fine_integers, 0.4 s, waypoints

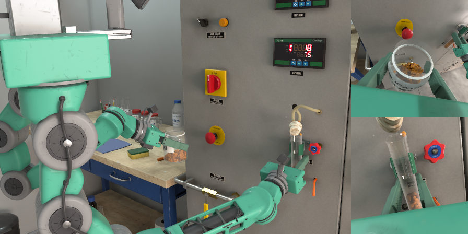R 677 -189 247, 90 32 28, 34 -94 0, 31. L 416 89 256, 90 -8 -42, -9 -100 0, 78. Base. Camera -107 -959 649, 42 87 -25, 89 -45 -4
67668,-18929,24699,-17133,-3024,-22835,3061,41635,8876,25564,26088,-1138,16593,7848,0,0,0

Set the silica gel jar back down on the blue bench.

67493,-18988,24898,-18521,-3174,-21828,0,41714,8889,25627,26043,-1150,16675,7299,19,18,7
